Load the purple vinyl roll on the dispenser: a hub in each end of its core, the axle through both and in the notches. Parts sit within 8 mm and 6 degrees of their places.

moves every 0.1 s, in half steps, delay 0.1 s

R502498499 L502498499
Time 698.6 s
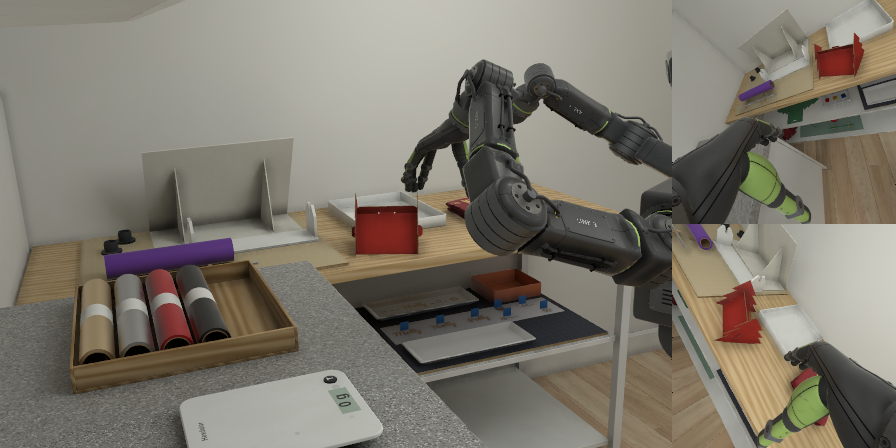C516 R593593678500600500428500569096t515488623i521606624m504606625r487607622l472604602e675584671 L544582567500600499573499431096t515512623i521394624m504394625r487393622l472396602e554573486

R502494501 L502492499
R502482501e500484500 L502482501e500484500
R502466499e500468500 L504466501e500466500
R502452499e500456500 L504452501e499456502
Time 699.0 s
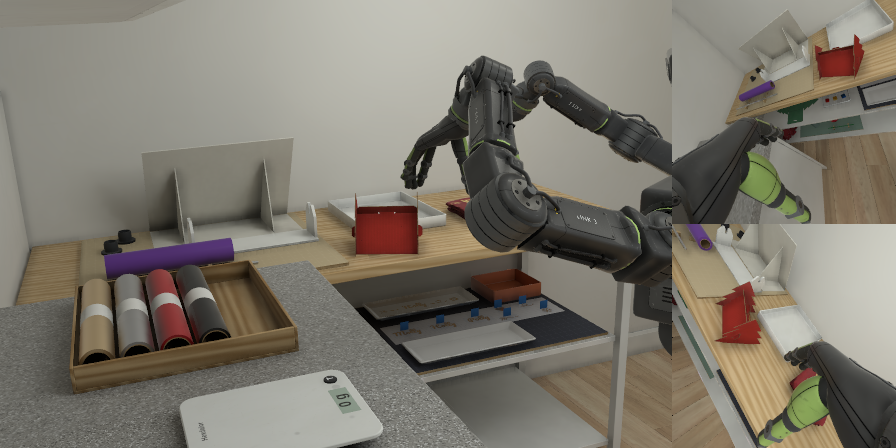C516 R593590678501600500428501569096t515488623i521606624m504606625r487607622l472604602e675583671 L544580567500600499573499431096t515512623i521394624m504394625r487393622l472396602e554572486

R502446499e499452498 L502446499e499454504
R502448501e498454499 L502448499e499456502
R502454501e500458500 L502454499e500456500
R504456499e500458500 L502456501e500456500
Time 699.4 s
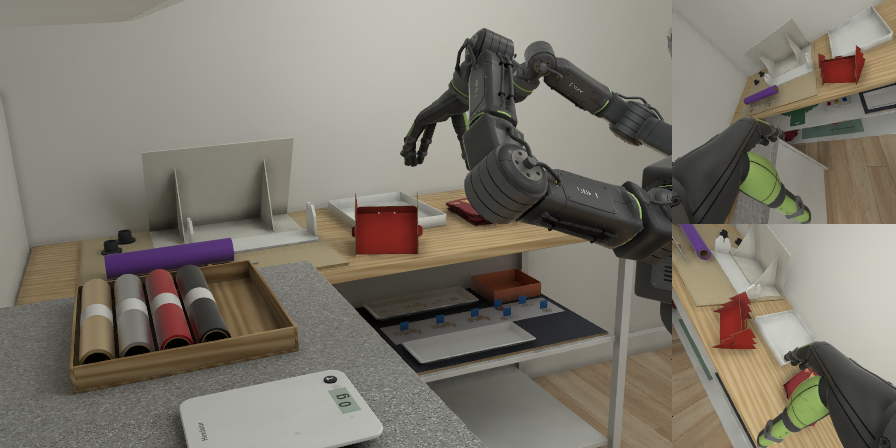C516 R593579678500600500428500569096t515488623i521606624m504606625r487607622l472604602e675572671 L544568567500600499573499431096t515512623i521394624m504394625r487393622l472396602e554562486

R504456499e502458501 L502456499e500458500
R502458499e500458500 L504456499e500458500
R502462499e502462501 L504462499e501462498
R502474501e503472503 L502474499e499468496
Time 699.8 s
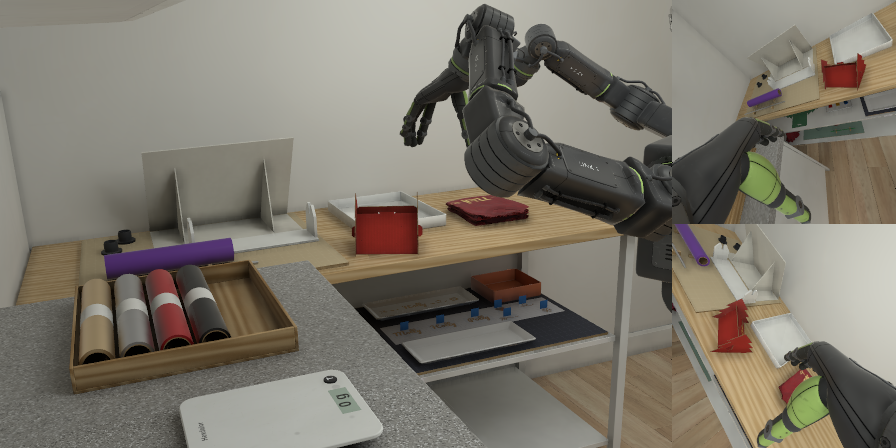C516 R593571678500600500428501569096t515488623i521606624m504606625r487607622l472604602e675563671 L544560567500600499573499431096t515512623i521394624m504394625r487393622l472396602e554552486

hold
L502496501
R504500499
hold
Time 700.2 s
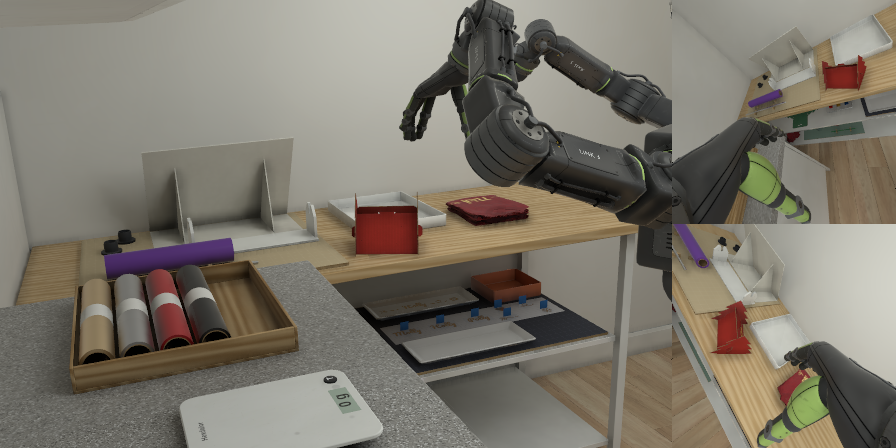C516 R593568678501600500428501569096t515488623i521606624m504606625r487607622l472604602e675559671 L544557566500600499573499431096t515512623i521394624m504394625r487393622l472396602e554548485

hold
hold
R501498498499500502500
R500500494495500503500
R501504490490500505500
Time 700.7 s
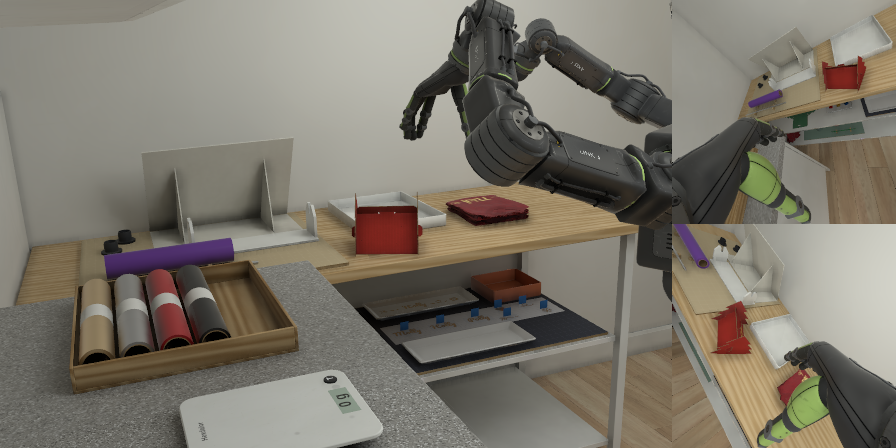C516 R593568678500600500428500569096t515488623i521606624m504606625r487607622l472604602e675559671 L544557566500600499573499431096t515512623i521394624m504394625r487393622l472396602e554548485

R500506485488502507500e510504503
R498506479483502509500e518496503
R498506472478504512500e515502505
R498510464471504512500e519508506
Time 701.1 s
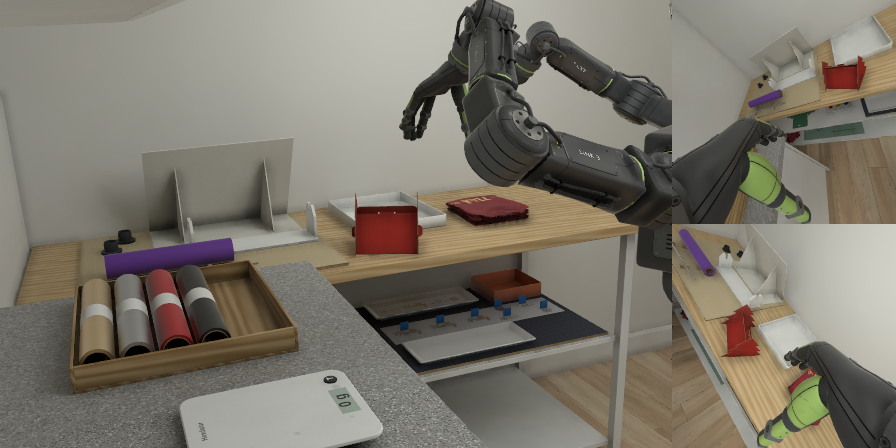C516 R592570674495599490428503570096t515488623i521606624m504606625r487607622l472604602e677560672 L544557567500600499573499431096t515512623i521394624m504394625r487393622l472396602e554548486

R500510460467504513500e521508506
R501508454460508513500e521510506
R503506449454510513500e529508507
R505504443448512513500e529510507
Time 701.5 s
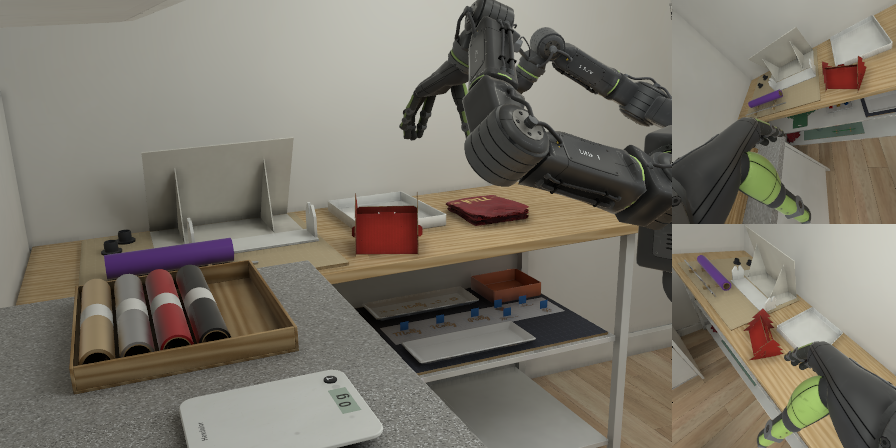C516 R591572664484593466431514571096t515488623i521606624m504606625r487607622l472604602e682562673 L544557567500600499573499431096t515512623i521394624m504394625r487393622l472396602e554548486

R510498440440514511500e531514507
R513494437435516507500e534512506
R515488436428518503500e536510505
R519480437423520499500e543514505
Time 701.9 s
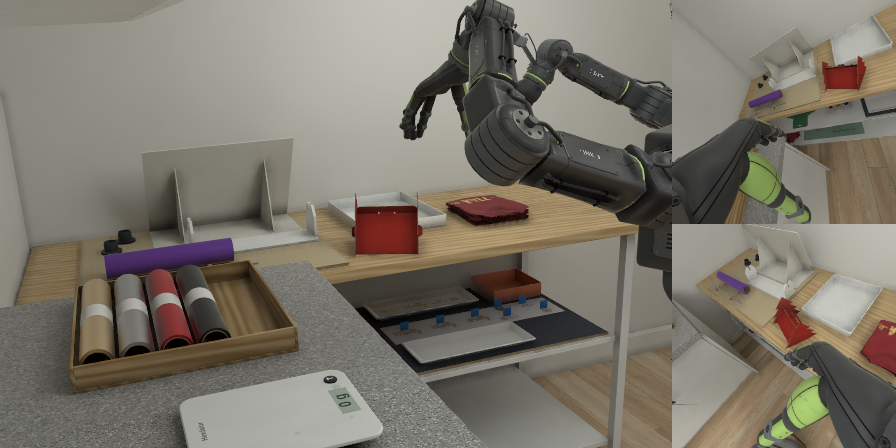C516 R592571650472568432436539566096t515488623i521606624m504606625r487607622l472604602e689564675 L544557567500600499573499431096t515512623i521394624m504394625r487393622l472396602e554548486

R522472442416524495500e545512503
R524466449411526490500e548514502
R526460456405526482500e544516501
R527458466401526476500e546518499
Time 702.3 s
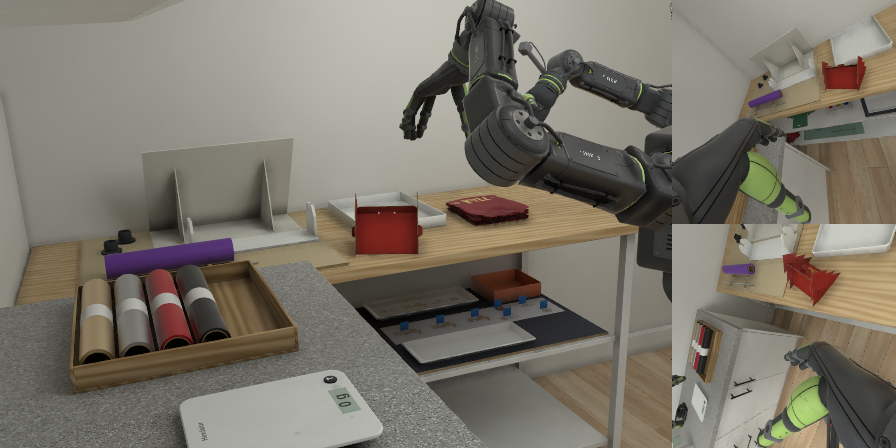C516 R595564636458518411448576540096t515488623i521606624m504606625r487607622l472604602e699567675 L544557567500600499573499431096t515512623i521394624m504394625r487393622l472396602e554548486

R525456480396528470500e551512497
R521452494392528465500e545510495
R512448508388528464500e542508494
R500442527383530464500e535508494
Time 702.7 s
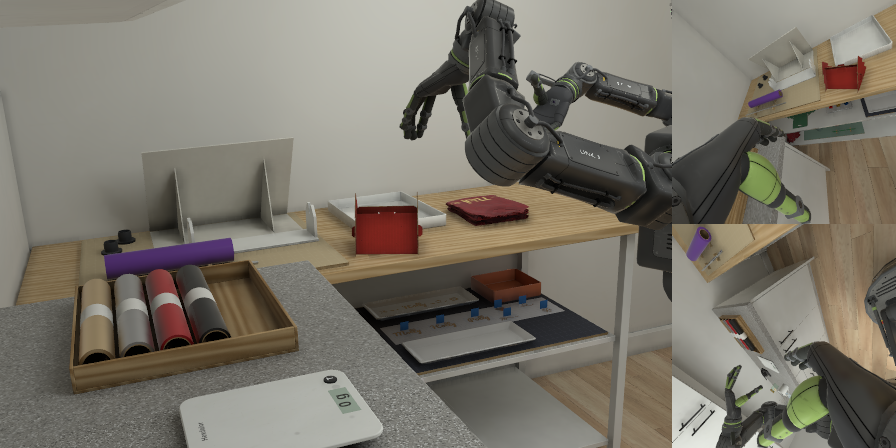C516 R599552632437463431470593478096t515488623i521606624m504606625r487607622l472604602e709569675 L544557567500600499573499431096t515512623i521394624m504394625r487393622l472396602e554548486

R485436548382532468500e525500495
R474440563387532474500e511494497
R472448573394534478500
R474462578400534478500
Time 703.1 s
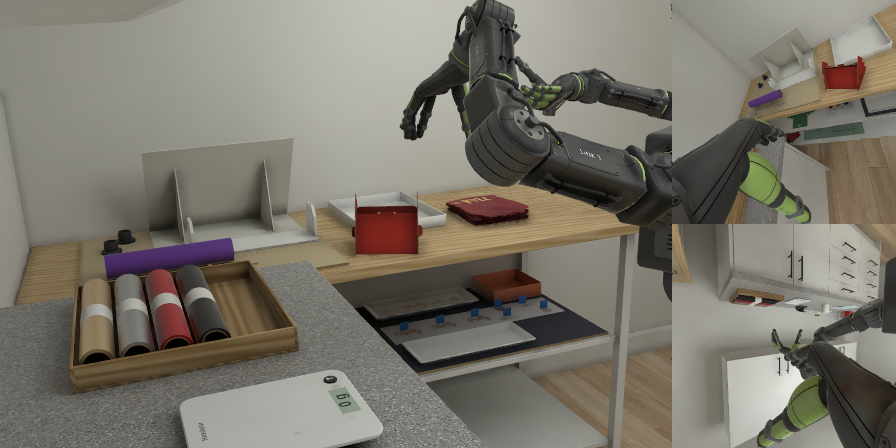C516 R596540642418445485476557422096t515488623i521606624m504606625r487607622l472604602e715569674 L544557567500600499573499431096t515512623i521394624m504394625r487393622l472396602e554548486

R478482579402532479500
R484500579401532480500
R492518575404532479500
R499532566406530480500
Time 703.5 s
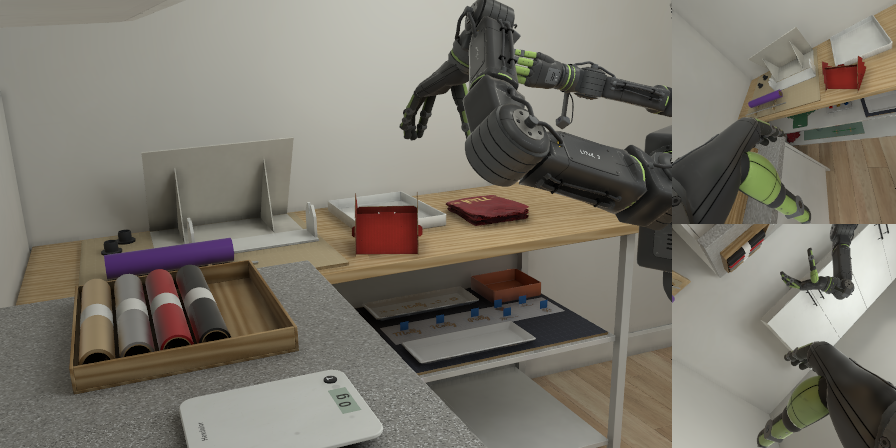C516 R590536664415478547455485412096t515488623i521606624m504606625r487607622l472604602e714567674 L544557567500600499573499431096t515512623i521394624m504394625r487393622l472396602e554548486

R506544556410532479500
R513556546415532478500
R519562533418534479500e496488499 L502498499
R525566522423534479500e496486499
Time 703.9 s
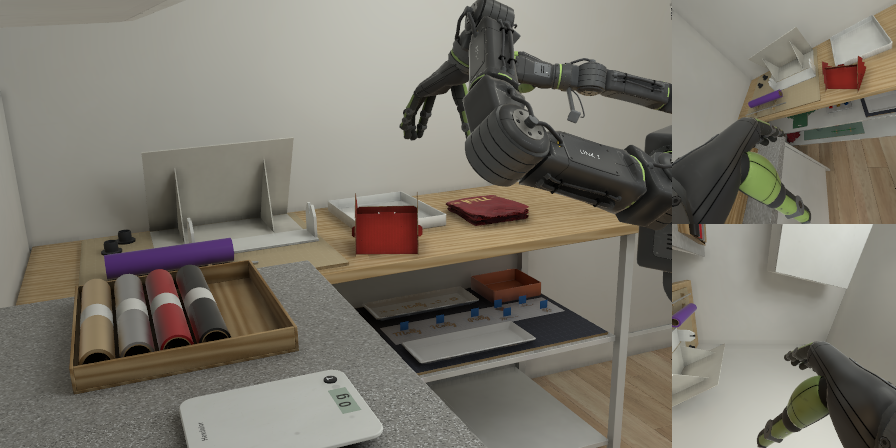C516 R591548678429532563432445452096t515488623i521606624m504606625r487607622l472604602e714565674 L544557567500600499573499431096t515512623i521394624m504394625r487393622l472396602e554548486

R531566514429534478500e496488499
R538564507434536478500e496490499
R540562498440536478500e496488499
R542558492446534477500e496488499
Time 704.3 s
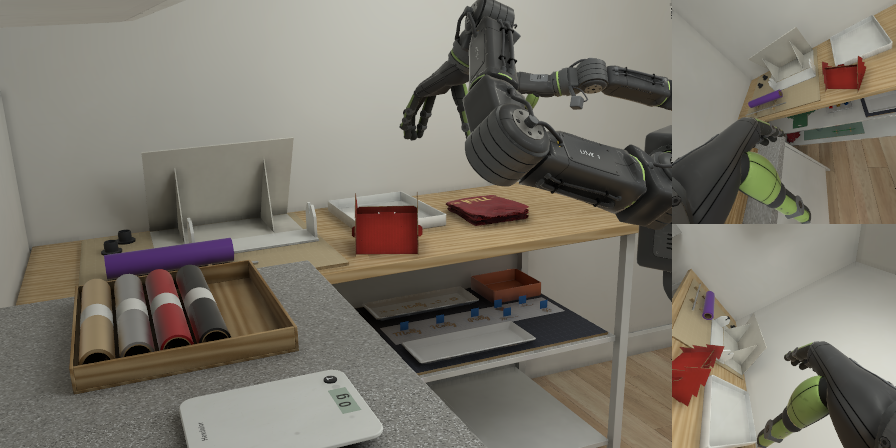C516 R598565681453574548417445505096t515488623i521606624m504606625r487607622l472604602e713562673 L544557567500600499573499431096t515512623i521394624m504394625r487393622l472396602e554548486

R546550487453532477500
R546544485458530479500
R545538482466528481500
R541532481470526481500
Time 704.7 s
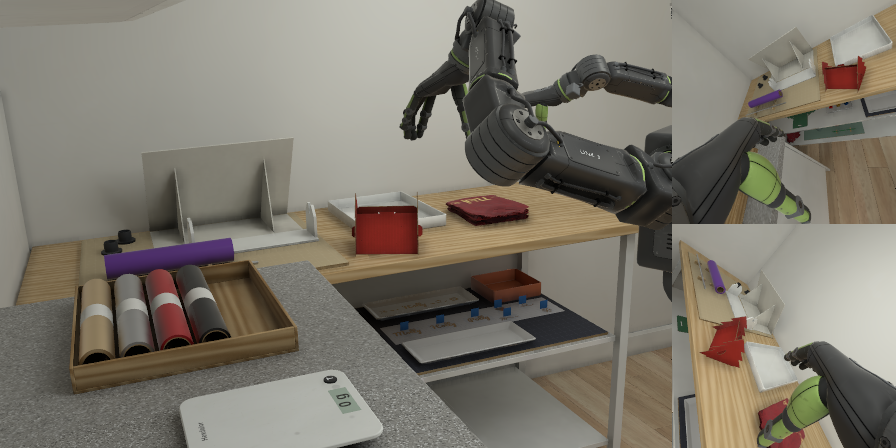C516 R607577678474593528415465539096t515488623i521606624m504606625r487607622l472604602e713561673 L544557567500600499573499431096t515512623i521394624m504394625r487393622l472396602e554548486

R539526483474522482500
R534520483480520483500
R531514487483516487500
R525510487487514488500e501488498
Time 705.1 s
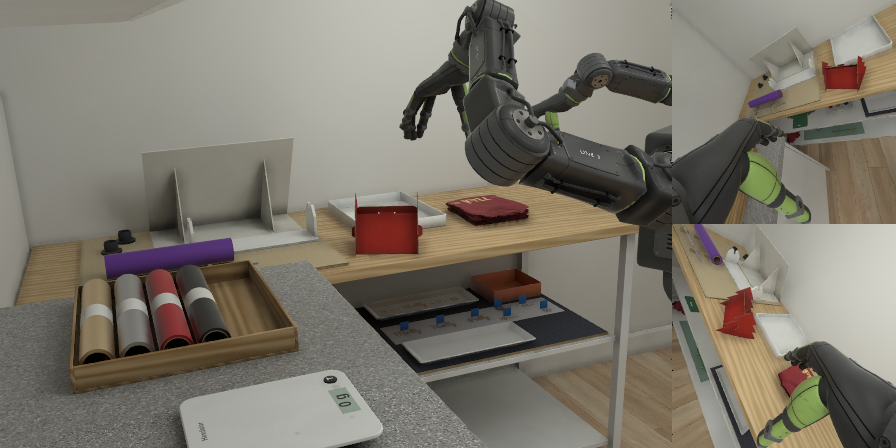C516 R618585674492599508422489562096t515488623i521606624m504606625r487607622l472604602e712560673 L544557567500600499573499431096t515512623i521394624m504394625r487393622l472396602e554548486

R519508491490510491500
R512504493494506494500
R507502496
hold
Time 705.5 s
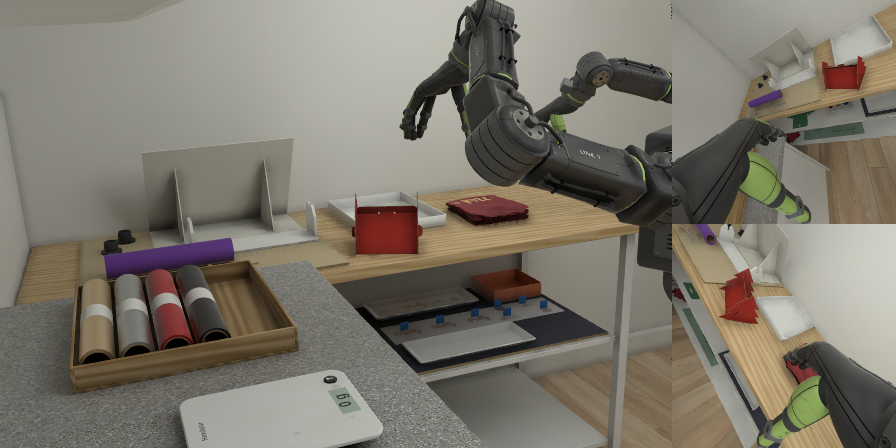C516 R622587671499600501427499568096t515488623i521606624m504606625r487607622l472604602e712558673 L544557567500600499573499431096t515512623i521394624m504394625r487393622l472396602e554548486

R502498499
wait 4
R502496499
hold
hold
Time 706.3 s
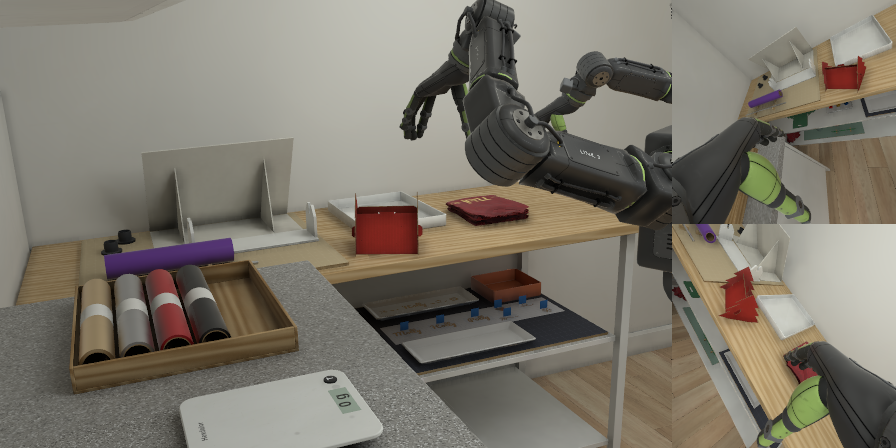C516 R622587671500600500427500569096t515488623i521606624m504606625r487607622l472604602e713558673 L544557567500600499573499431096t515512623i521394624m504394625r487393622l472396602e554548486

R502498499
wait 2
R502498499 B502500503
B507499508
B514497515
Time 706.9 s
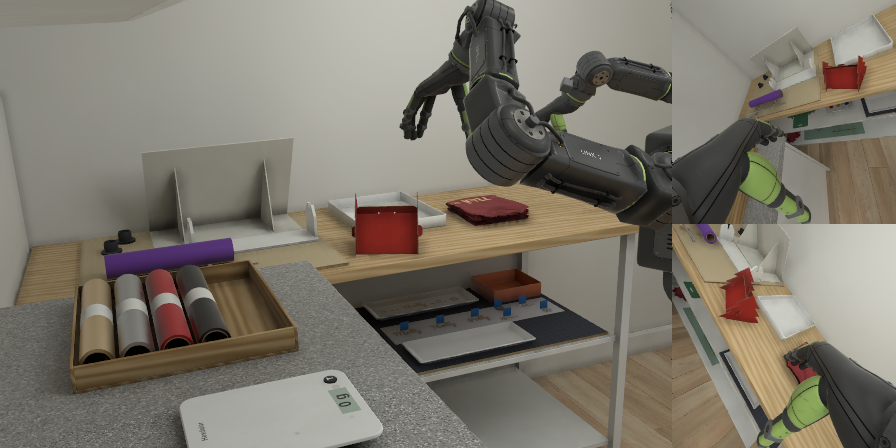C516 R621587671500600500427500568096t515488623i521606624m504606625r487607622l472604602e712558673 L544557566500600499573499432096t515512623i521394624m504394625r487393622l472396602e554548486

B520496523
B526496530
B532496536
B537495541
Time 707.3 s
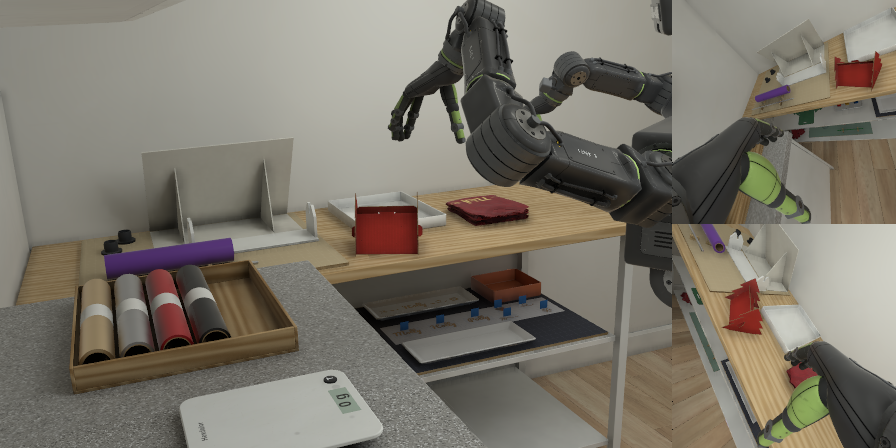C516 R607587675500600500422500562096t515488623i521606624m504606625r487607622l472604602e699558682 L537557564500600499578499437096t515512623i521394624m504394625r487393622l472396602e553548485

B542494547
B547494552
B551494557
B554493561
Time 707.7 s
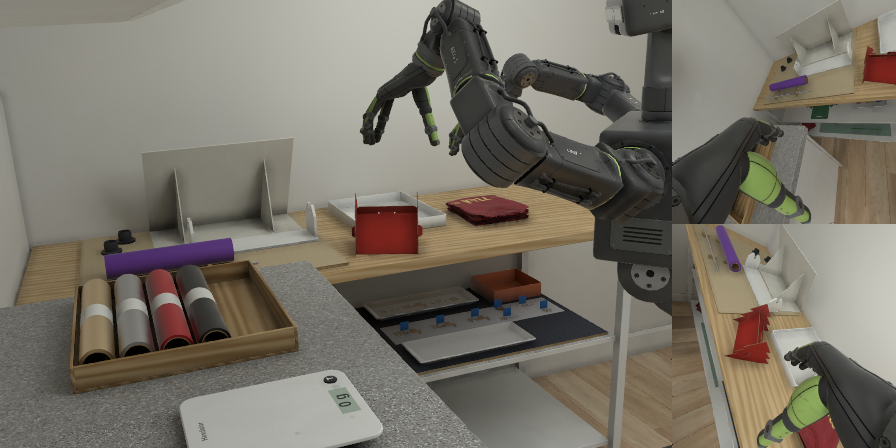C516 R576587679500600500413500550096t515488623i521606624m504606625r487607622l472604602e668558700 L524557560500600499587499450096t515512623i521394624m504394625r487393622l472396602e552548483

B557493565
B560493568
B562493570
B563493571
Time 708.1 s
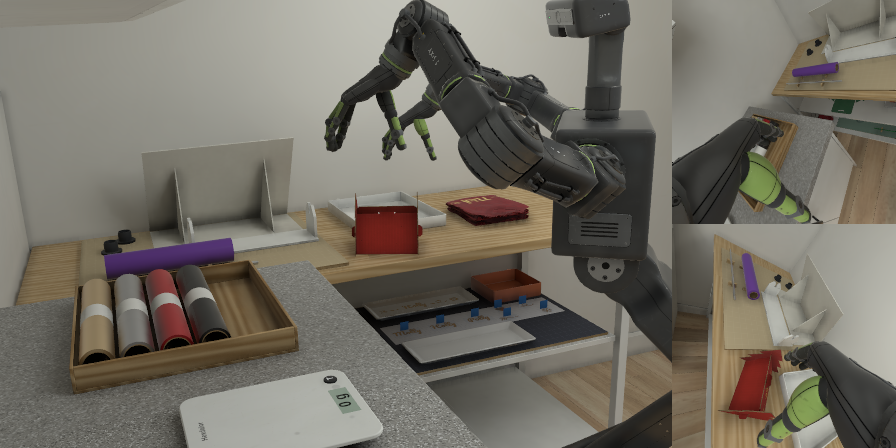C516 R539587679500600500406500534096t515488623i521606624m504606625r487607622l472604602e621558716 L509557552500600499594499466096t515512623i521394624m504394625r487393622l472396602e550548481

B564493572
B564493572
B564493572
B563493571
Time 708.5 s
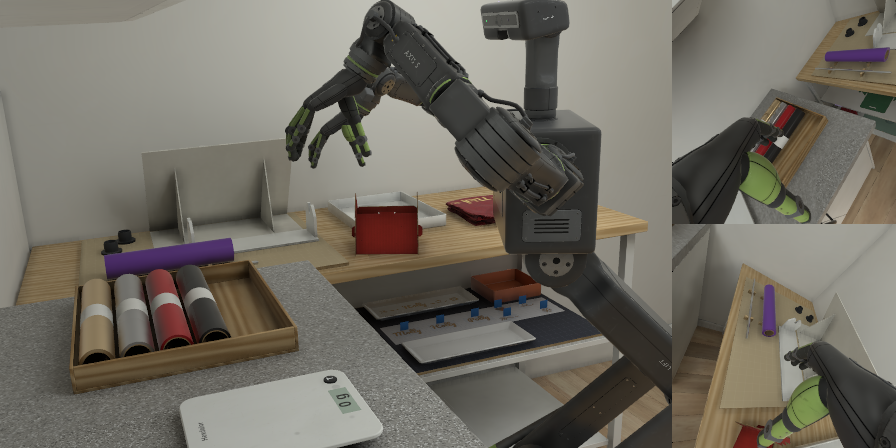C516 R489587666500600500400500510096t515488623i521606624m504606625r487607622l472604602e566558723 L491557536501600499600499490096t515512623i521394624m504394625r487393622l472396602e549548478

B561493569
B559493566
B556493563
B552493559
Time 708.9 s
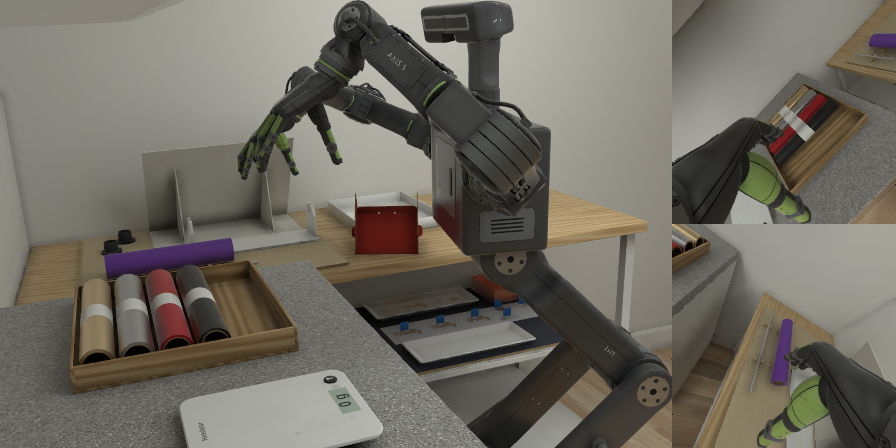C516 R450587646500600500401500489096t515488623i521606624m504606625r487607622l472604602e514558718 L480557519501600500599499511096t515512623i521394624m504394625r487393622l472396602e549548475

B548494555
B544494550
B540495545
B535495539
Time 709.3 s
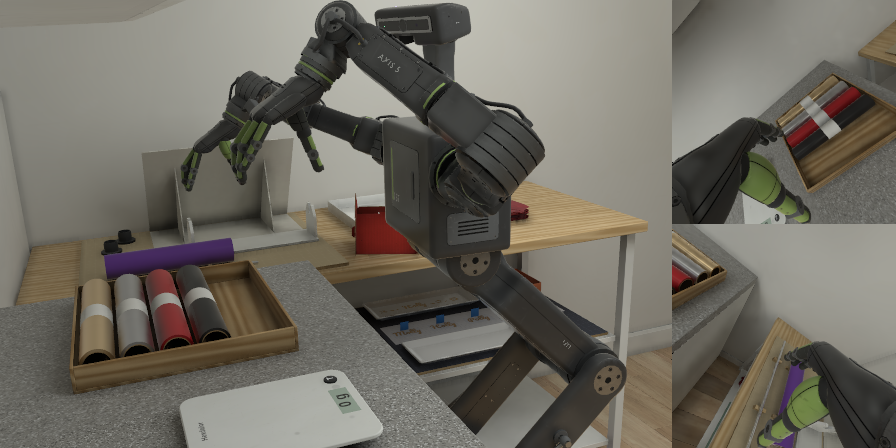C516 R424587625500600500404500472096t515488623i521606624m504606625r487607622l472604602e473558706 L474557505501600500596499527096t515512623i521394624m504394625r487393622l472396602e549548472

B529496532
B523496526
B516497519
B510498512
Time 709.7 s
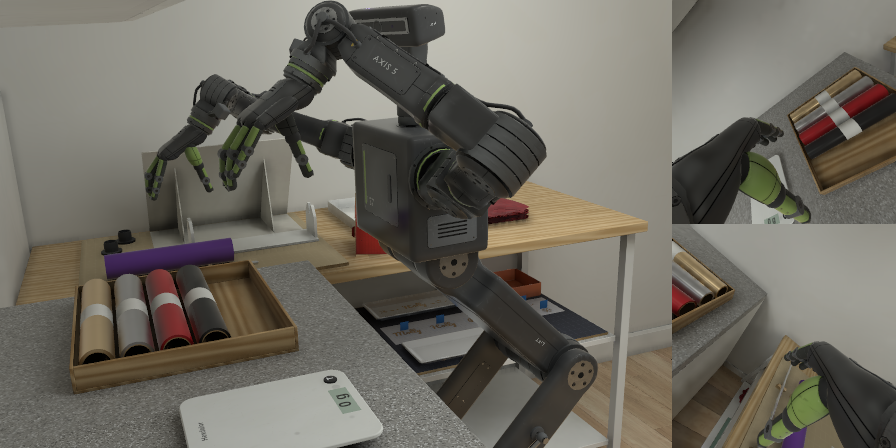C516 R410587611500600500407500463096t515488623i521606624m504606625r487607622l472604602e449558695 L471557496501600500593499536096t515512623i521394624m504394625r487393622l472396602e549548471

B505499506
hold
hold
hold
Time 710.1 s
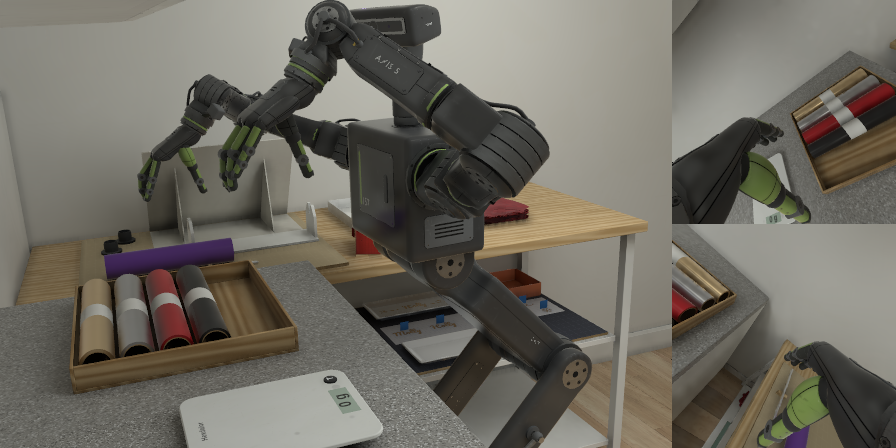C516 R408587609500600500408500462096t515488623i521606624m504606625r487607622l472604602e444558692 L471557495501600500592499538096t515512623i521394624m504394625r487393622l472396602e549548470

hold
hold
hold
Li501500500m501500500r500516501l500505502
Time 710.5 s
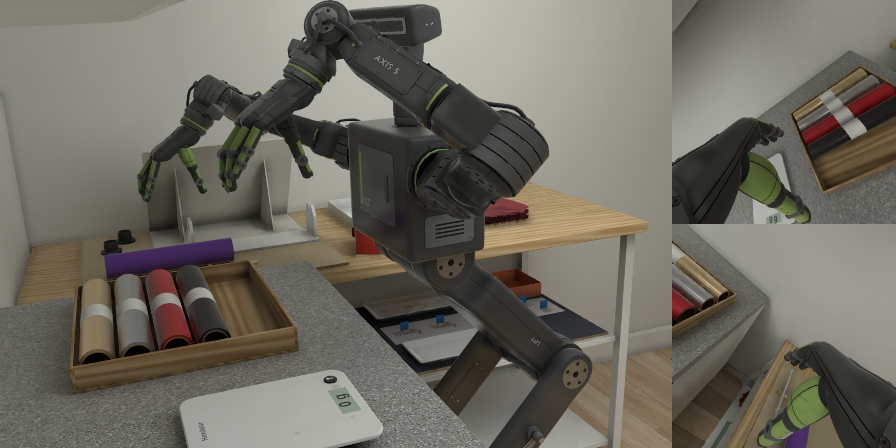C516 R408587609500600500407500462096t515488623i521606624m504606625r487607622l472604602e444558692 L471557495501600500593499538096t515512623i521394624m504394625r487393622l472396602e549548470

Li502500500r500543492l502529507
Li502500500m502500500r502561465l506557491
Lr503546448l507557463
Lr502519460l504530455
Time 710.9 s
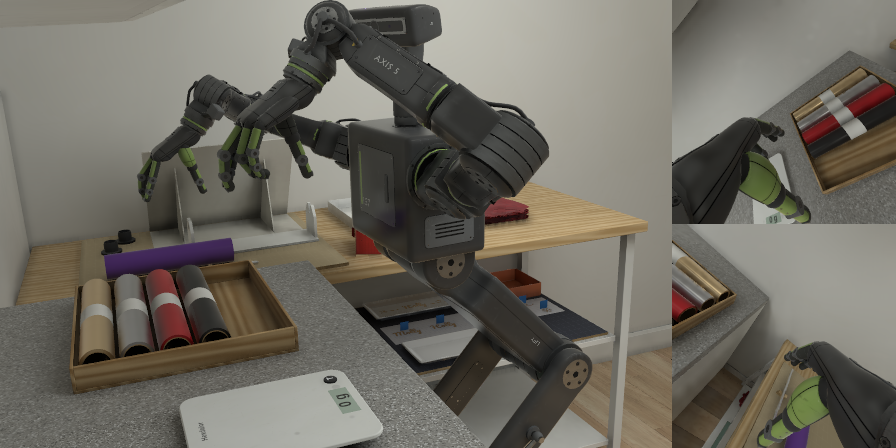C516 R408587609500600500408500462096t515488623i521606624m504606625r487607622l472604602e444558692 L471557495501600500593499538096t515512623i523395624m506394625r489452598l476445602e549548470

Ll500506469
Lr500500496l500500491
R501498502t500503501i500497501m500496500r500497500l500498501 Lt500497501i500504501m500504500r500500496l501499496
R491504516498508501500t500512501i500488501m500488500r500488500l500491505 Lt500488501i500515501m500512500
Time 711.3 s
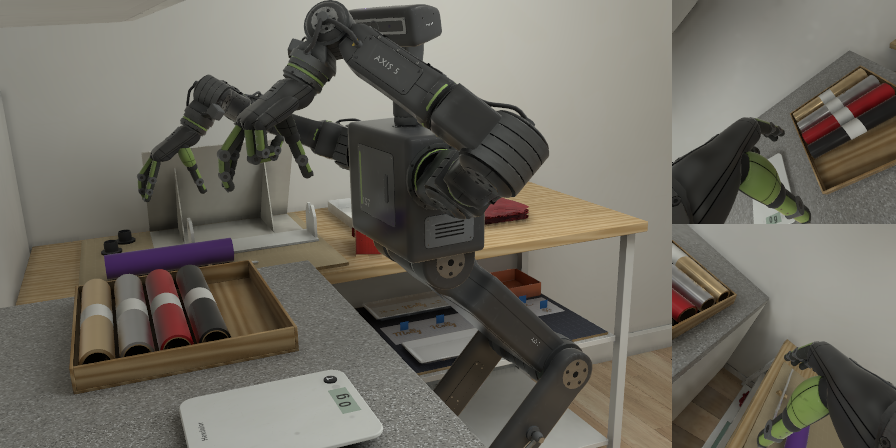C516 R408587609500600500408500462096t515488623i521606624m504606625r487607622l472604602e444558692 L471557495501600500593499538096t515512623i523395624m506394625r490460569l478462562e549548470

R477514535495518503500m500488500r500488500 Lm500512500
R462524555494528505500t500512500i500489500m500488500r500489500l501493503 Lt500488500i501511500m500512500
R454528570492534506500t500511500i500489500m500488500r500488500l501489503 Lt500489500i501511500m500512500
R450532575492536506500t500504500i500498500m500499500r500493500l500494502 Lt500487500i500511500m500512500
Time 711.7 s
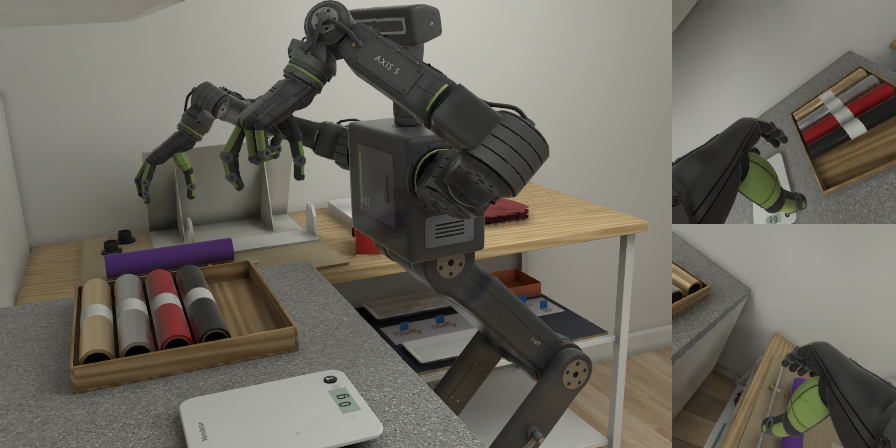C516 R402591618497600497403497477073t515503624i521591626m504591625r488592622l473593608e446561696 L471557495501600500593499538072t515498624i524411626m506409625r490460567l479461560e549548470

R448532574492538506500t500503500i500499500m500498500r500498500 Lt500487500i500511500m500512500
R449532572492538506500t500503500i500499500m500499500r500498500l499501499 Lt500489500i500512500m500512500
R449532572492538506500t500510500i500494500m500495500l499501499 Lt500490500i500512500m500512500
R449532572492538506500t500503500i500496500m500496500l499501499 Lt500491500i500506500m500505500
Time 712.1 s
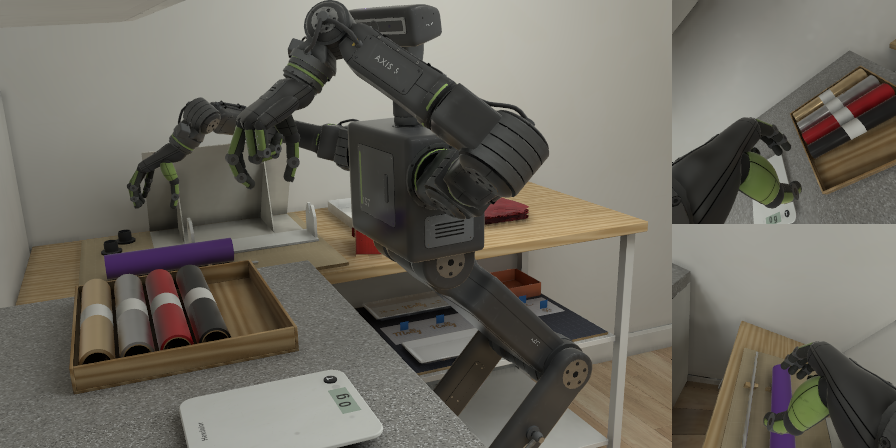C516 R390599634492599491401492506063t515508624i521587626m504587625r488586622l473584611e452567704 L471557495501600500593499538041t515482624i524427626m506425625r490460567l479461560e549548470

R449532572492538506500t500504500m500498500r500499500l499503498e516508515 Lt500497500i500503500m500505500
R449534572492538506500t500498500m500499500l499503498 Lt500497500
R449532572492538506500t500498500l499504498 Lt500499500i500502500m500501500
R449532572492538506500l499504498 Lt500493499i499504499m500503499r500499498l500500499
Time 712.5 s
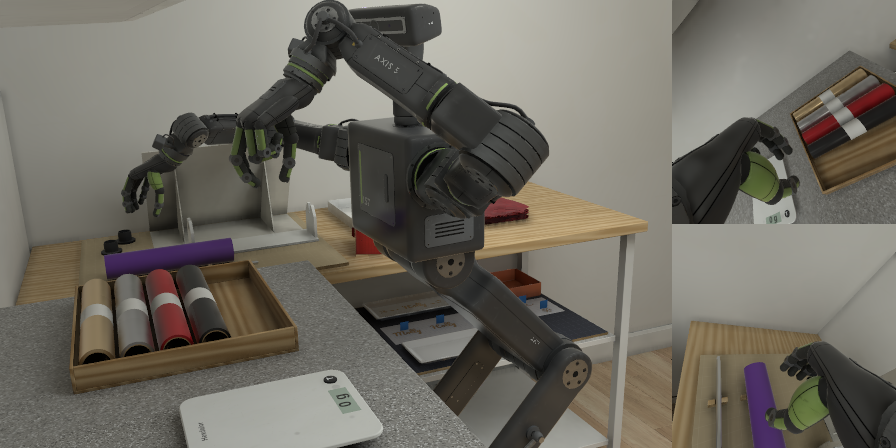C516 R378606650485598489407490535057t515512625i521584626m504584625r488584622l473582611e455570707 L471557495501600500593499538029t515476625i524432626m506432625r490460567l479461560e549548470

R449530570492538506500l499504498 Lt500499500i500501500m500501500r500500499
R449532570492538506500l499503498 Lt500499500i500499500l500501500
R449532570492538506500l499503498 Lr500500501
R449532570492538506500l499503498
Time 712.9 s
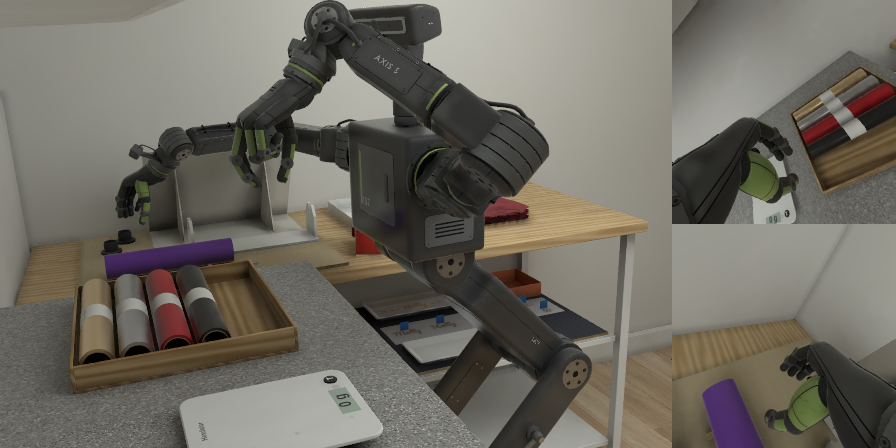C516 R366614666478597488422490561058t515511624i521584626m504584625r488584622l473582611e455573707 L471557495501600500593499538025t515474624i524433625m506433625r490460566l479461559e549548470

R449532570494538506500l499504498e484504483
R449532570494538506500l499504498e477502478
R449528570491538508500l499504498e474506475
R449530570491538508500e468508467
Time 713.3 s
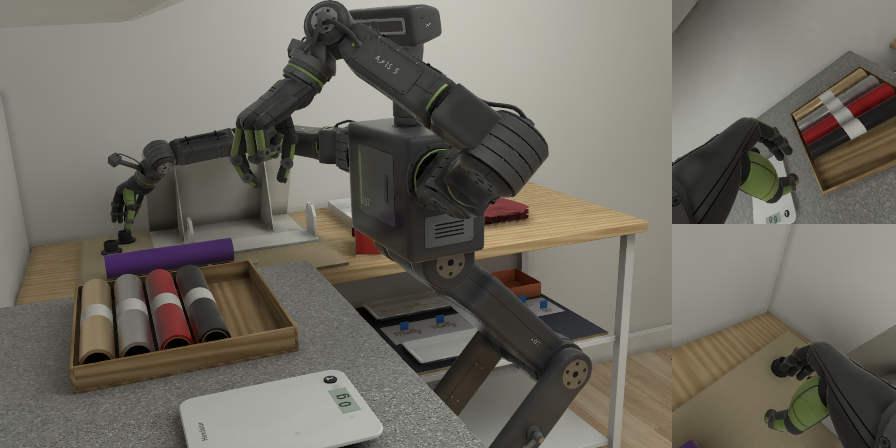C516 R353622682470595489443491582058t515511625i521584626m504584625r488584622l473583611e451574703 L471557495501600500593499538026t515474624i524433625m506433625r490460566l479461560e549548470

R450530568492538506500l500503498
R457526558494532505500
R467520546496526505500l499503498
R481510528497516503500l499504498
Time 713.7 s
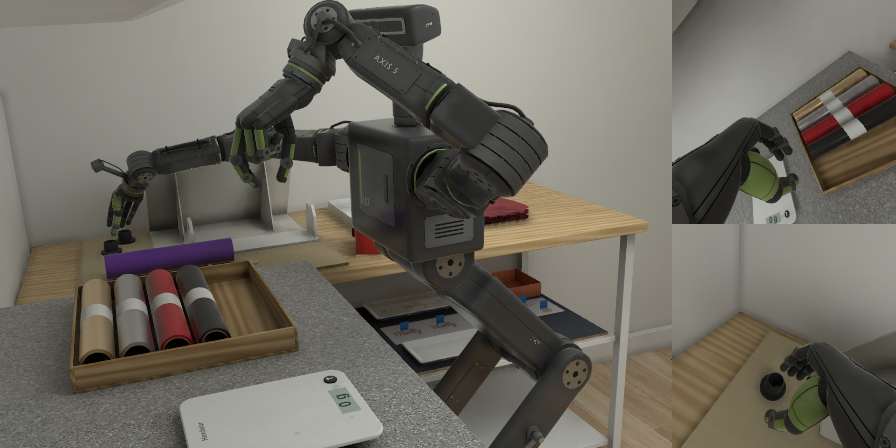C516 R343629696464593493466495594058t515511624i521584626m504584625r488584622l474582611e444576695 L471557495501600500593499538026t515474624i524433625m506433625r490460566l479461560e549548470

Rl499504498
Rl499504498
hold
Rl499503498
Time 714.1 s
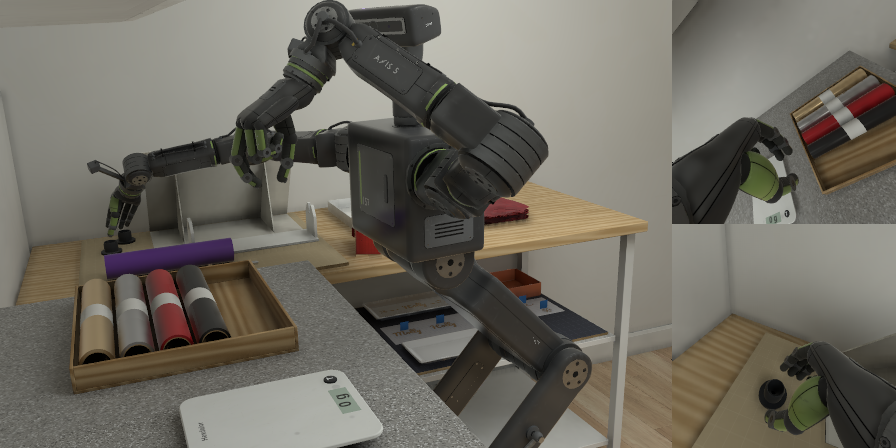C516 R341630699463593493471495596058t515511624i521584626m504584625r488584622l474583611e442578692 L471557495501600500593499538026t515474624i524433625m506433625r490460566l479461560e549548470

Rl499503498
Rl499503498 L502498499
R501496498l499504498 L504498499
Rl499504498
Rl499504498 L504498499
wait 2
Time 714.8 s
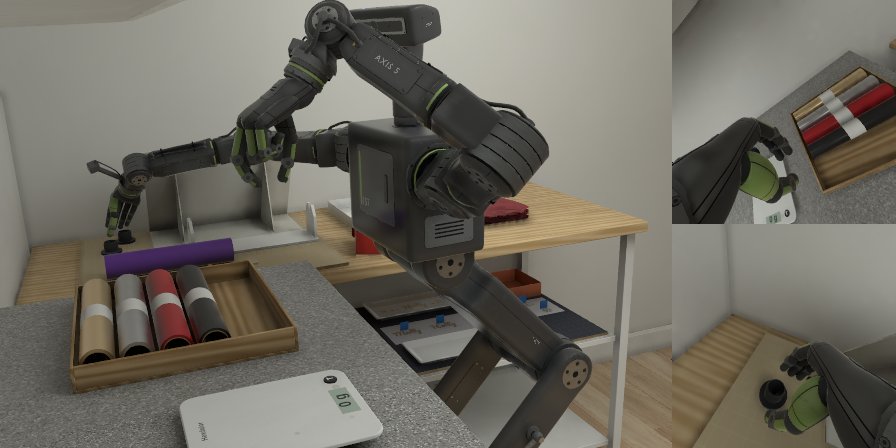C516 R341629699463593493471495596058t515511624i521584626m504584625r488584622l473583611e442578692 L471557495501600500593499538026t515474624i524433625m506433625r490460566l479461560e549548470

R498508508
R492520514
R489530515
R490532514
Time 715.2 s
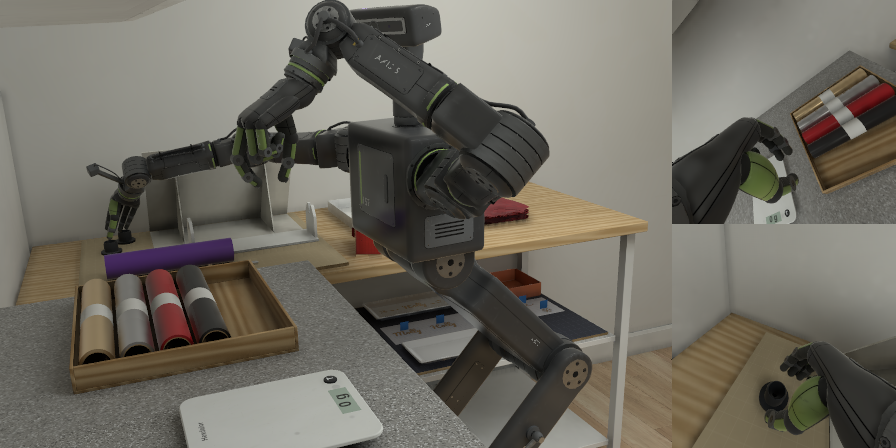C516 R339633701463593493471495596058t515511624i521584626m504584625r488584622l473583611e441579691 L471557495501600500593499538026t515474624i524433625m506433625r490460566l479461560e549548470

R495530509
R499526502r500497500l499503498
R502520501t500505500i500498500m500498500l499500498
R502514501t500503500i500497500m500497500l499504498
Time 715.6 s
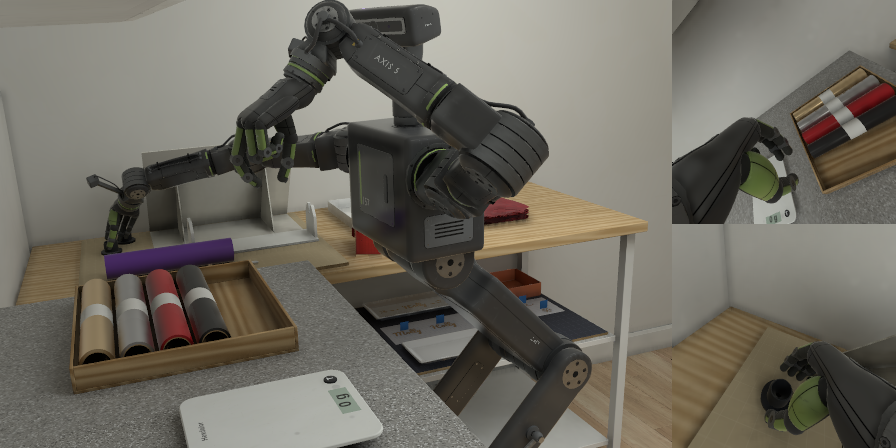C516 R338640702463593493471495595058t515511625i521583626m504584625r488583622l473583611e439582687 L471557495501600500593499538026t515474624i524433625m506433625r490460566l479461560e549548470

Rt500506500i500497500r500499500l499500498
R502500499t500500499i500500499m500499500
Rt500499500i500499500m500499500
Rt500504500i500495500m500495500r500495500l500494500
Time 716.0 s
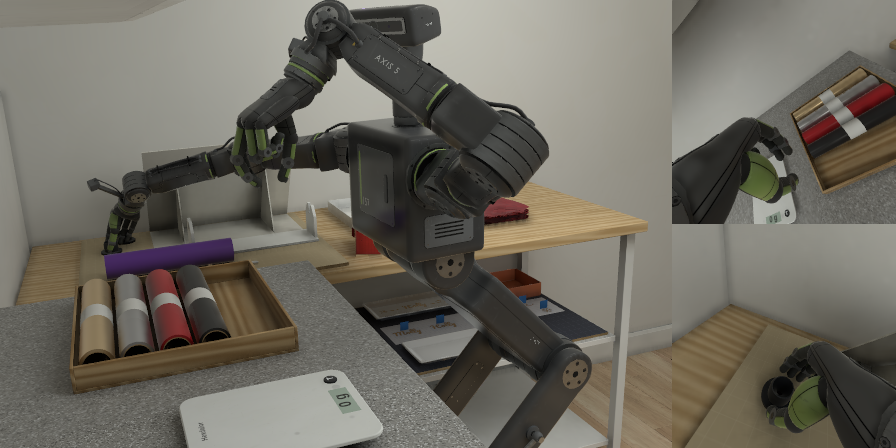C516 R338642702463593493471495596051t515515624i521581625m504581625r488581622l472583609e439583687 L471557495501600500593499538026t515474624i524433625m506433625r490460566l479461560e549548470

Rt500504500
Rt500504500i500495500m500495500r500495500l500494500
Rt500504500i500495500m500495500r500495500l500494500
Ri500495500m500495500r500495500l500494500
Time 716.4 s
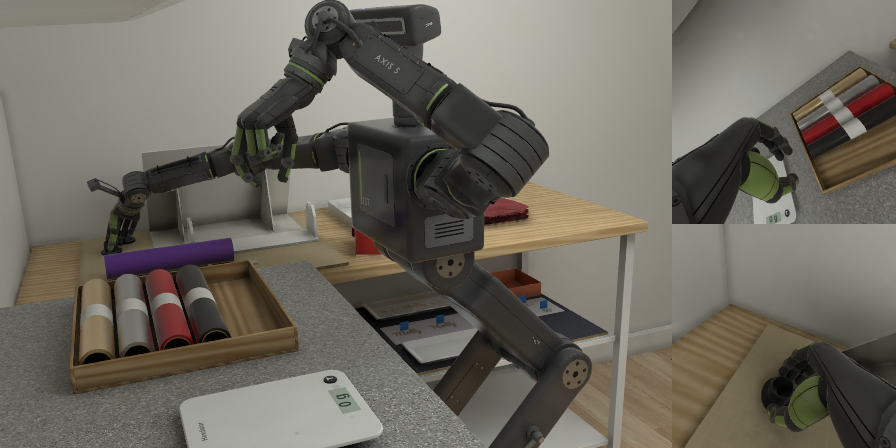C516 R338642702463593493471495596041t515519624i521575625m504575625r488576622l472576609e439583687 L471557495501600500593499538026t515474624i524433625m506433625r490460566l479461560e549548470

Rt500504500i500495500m500495500r500495500l500494500
Rt500504500i500495500m500495500r500495500l500495500
Rt500504500i500495500m500495500r500495500l501495500
R502496499t500502500i500498500m500499500r500494500
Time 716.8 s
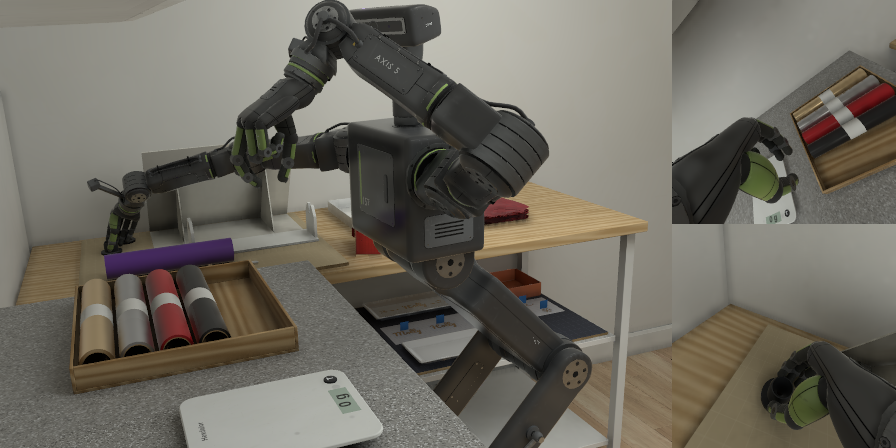C516 R338642702463593493471495596033t515522624i521570626m504570626r488570622l472569609e439583687 L471557495501600500593499538026t515474624i524433625m506433625r490460566l479461560e549548470

Rt500509498i500496499m500499499
Rt501516496i500493498m500497498
Rt501518495i500492497m500496498
Rt501517496i499489497m500493498r500499500l500499500
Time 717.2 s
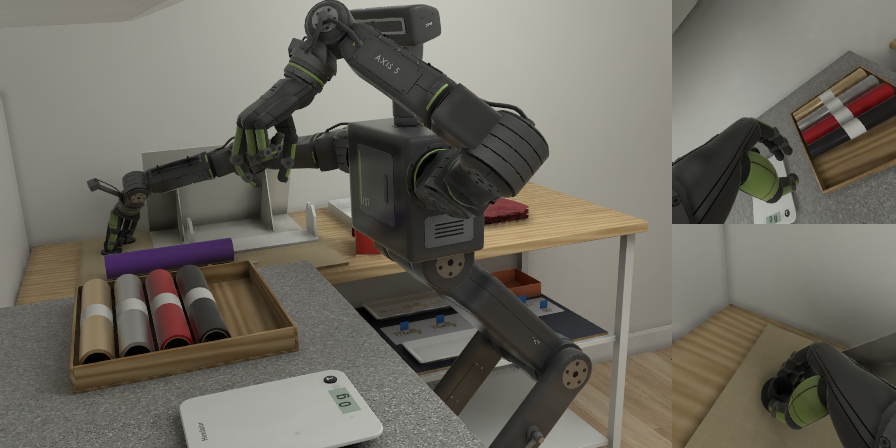C516 R338642702463593493471495596031t515524624i521569626m504570625r488564622l473566609e439583687 L471557495501600500593499538026t515474624i524433625m506433625r490460566l479461560e549548470

hold
Rr500499500
hold
hold
R502486501
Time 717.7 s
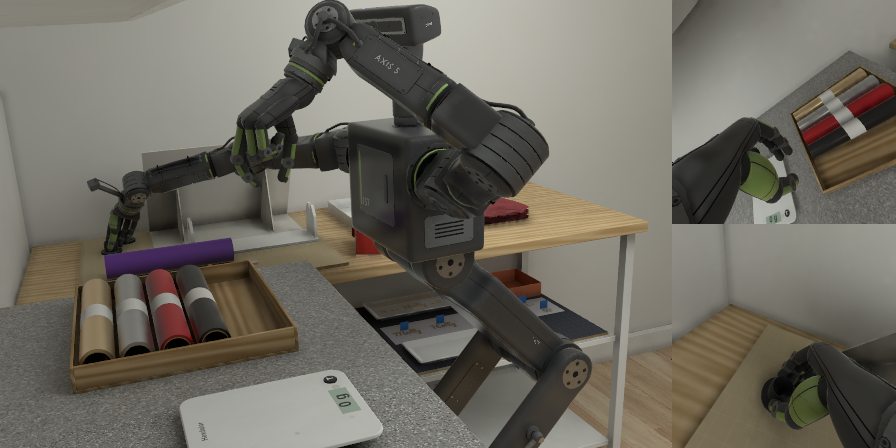C516 R338642702463593493471495596030t515524624i521569625m504569625r488563622l473565609e439583687 L471557495501600500593499538026t515474624i524433625m506433625r490460566l479461560e549548470

R502474499
R505460497
R511452493
R519450485
